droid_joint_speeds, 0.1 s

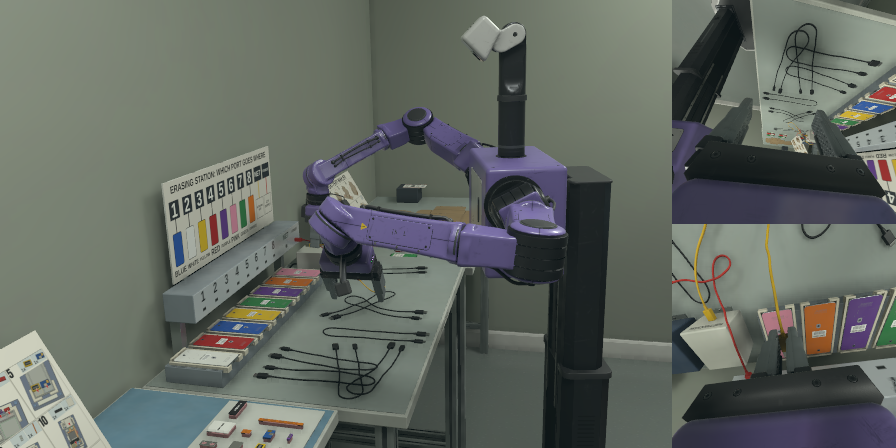R joints 129 48 32 89 -46 -73 54, 563 -363 150, 9 -2 -100, 18 98 0, 13. L joints 153 89 34 110 -17 -109 -45, 398 329 241, -12 -56 -82, 98 -21 0, 84. Torso joints 835. Base. Camera 316 1574 691, 9 -97 -24, -100 -8 -5

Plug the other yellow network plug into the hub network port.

[-0.37, -0.28, 0.15, -0.62, 0.25, -0.04, -0.29, 1.00, 0.01, 0.02, 0.01, 0.01, -0.01, -0.01, 0.02, 0.11, 0.001, 0.000, 0.000, 0.00]
